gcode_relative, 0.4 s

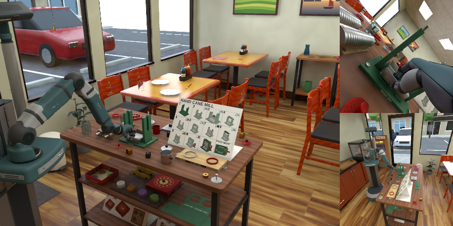R 338 601 37, 26 32 -91, 28 88 39, 0, tips 15 42 124, 23 55 125, 7 55 125. Base. Camera 944 -1055 878, -20 91 -36, 98 20 -2

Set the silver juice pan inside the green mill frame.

G91 G1 X0.7 Y0.0 Z-5.4
M100 (thumb) -2.6 -21.7 8.9
M100 (index) 1.9 8.4 3.9
M100 (middle) 2.5 10.5 6.4
